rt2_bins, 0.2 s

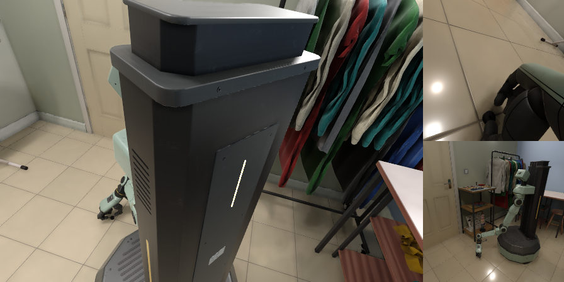R 549 38 13, 0 0 -100, 21 98 0, 17, tips 22 31 129, 23 82 131, 8 52 89, -13 48 80. Base. Camera -309 212 1209, 55 -58 -60, -65 -75 13

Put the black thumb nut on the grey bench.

0 129 127 120 128 128 128 218 128 128 128 128 128 128 128 128 128 128 128 128 128 128 128
